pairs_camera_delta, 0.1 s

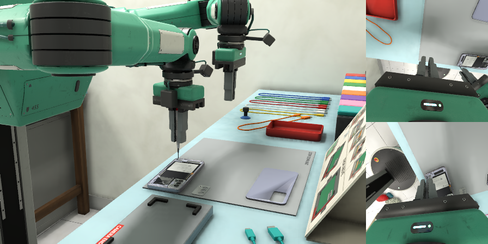R -10 34 928, 0 96 26, 81 15 -56, 8. L 119 -68 1038, -1 96 27, -40 24 -88, 8. Base. Camera 337, 0 -97 -26

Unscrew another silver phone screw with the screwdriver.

R: position x=+0 y=-1 z=+0 rotation rx=-0.1 ry=+0.9 rz=+0.3 grip=-8 | L: position x=+0 y=+0 z=+0 grip=+1 | base forward=+0 left=+0 turn_left=+0.0
